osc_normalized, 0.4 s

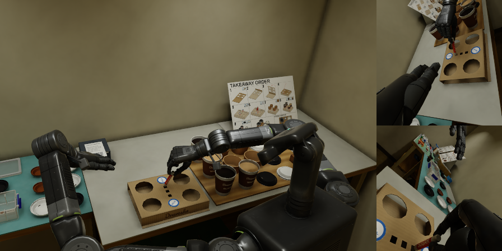R 527 80 124, 31 24 -92, 31 89 34, 1, tips 16 35 124, 16 56 125, 6 45 63, -10 43 56, -22 41 51. L 501 399 220, 0 0 -100, -43 90 0, 30, tips 56 -104 75, 26 -143 96, 4 -153 102, -18 -145 97, -40 -123 85. Base. Camera -311 611 933, 70 -49 -51, -54 -84 7

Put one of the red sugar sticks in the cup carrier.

[-0.013, -0.015, -0.023, 0.004, -0.005, 0.000, 1.00, -0.010, 0.000, 0.000, 0.000, 0.000, 0.000, 0.000, 0.000, 0.000, 0.000, 0.000, 0.000, 0.000, 0.000, 0.000, 0.000, 0.000, 0.000, 0.000, 0.000, 0.000, 0.39, 0.000, 0.000, 0.000, 0.000, 0.000, 0.000, 0.000, 0.000, 0.000, 0.000, 0.000, 0.000, 0.000, 0.000, 0.000, 0.000, 0.000, 0.000]
